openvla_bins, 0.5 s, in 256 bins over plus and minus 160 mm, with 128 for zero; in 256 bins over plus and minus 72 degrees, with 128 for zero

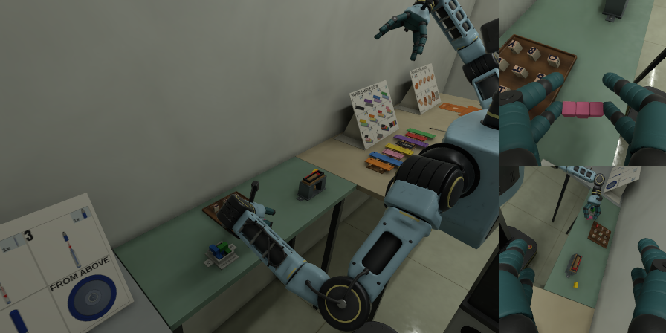R 468 -389 922, -58 81 -13, -82 -57 12, 112, tips 19 -66 131, 19 66 131, -19 66 131, -19 -66 131. L 29 149 921, 30 17 94, 92 23 -33, 39, tips 19 28 131, 19 -28 131, -19 -30 131, -19 30 131. Base. Camera 688, 2 -86 -51

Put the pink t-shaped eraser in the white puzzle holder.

128 128 128 128 128 128 255 128 128 128 128 128 128 128 128 128 128 128 128 107 123 105 128 102 113 91 128 128 128 128 128 128 128 129 128 128 126 128 128 128 128
